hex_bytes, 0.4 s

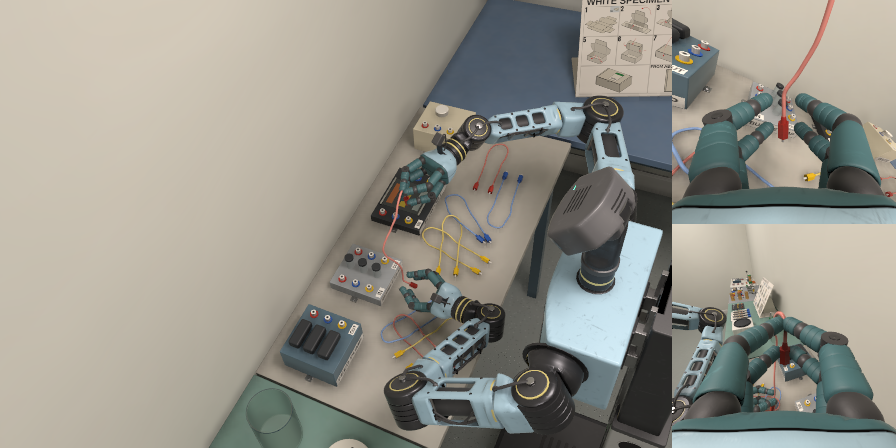R -5 1222 1066, -73 9 -67, -68 0 74, 0, tips 18 -6 132, 19 6 131, -19 12 131, -19 -10 131. L -15 1487 1004, -77 12 63, 50 -51 70, 23, tips 18 19 131, 19 -20 131, -19 -20 131, -19 20 131. Base. Camera 1615, -10 77 63, 99 13 0

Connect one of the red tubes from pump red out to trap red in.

800800800800800800FFF800800800800800800800800800800800800800800800800800800F5C8007B78018008378008008378008007C9800800800800
